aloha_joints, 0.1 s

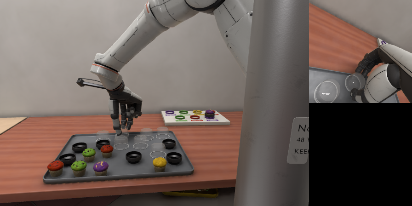R joints -46 29 90 -62 59 73, 608 400 849, 3 -2 -100, 96 -27 3, 44, tips 21 34 176, 34 100 178, 9 98 178, -14 57 89, -30 56 80. Torso joints 391. Base. Camera -215 249 1143, 97 2 -22, 3 -100 0
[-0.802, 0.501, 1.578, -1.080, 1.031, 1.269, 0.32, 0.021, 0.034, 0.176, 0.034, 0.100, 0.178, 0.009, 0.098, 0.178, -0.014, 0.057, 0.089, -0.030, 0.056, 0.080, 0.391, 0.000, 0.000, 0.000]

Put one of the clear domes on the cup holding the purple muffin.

[-0.795, 0.460, 1.542, -1.056, 1.093, 1.175, 0.21, 0.021, 0.039, 0.176, 0.033, 0.097, 0.177, 0.009, 0.096, 0.177, -0.014, 0.057, 0.085, -0.029, 0.057, 0.077, 0.391, 0.000, 0.000, 0.000]
